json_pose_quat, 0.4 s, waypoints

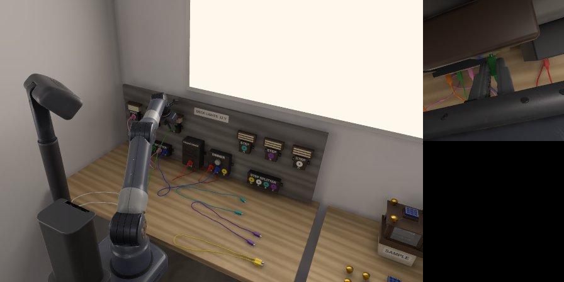R 730 255 243, 47 0 -88, -1 -100 0, 12. Base. Camera -566 -613 1037, 79 38 -49, 45 -89 4
{"arm": {"position": [0.730, 0.255, 0.243], "rotation": [0.001, -0.971, 0.005, -0.241], "gripper": 0.012}, "base": [0.000, 0.000, 0.000]}

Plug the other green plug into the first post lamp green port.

{"arm": {"position": [0.742, 0.254, 0.243], "rotation": [0.001, -0.969, 0.003, -0.245], "gripper": 0.000}}
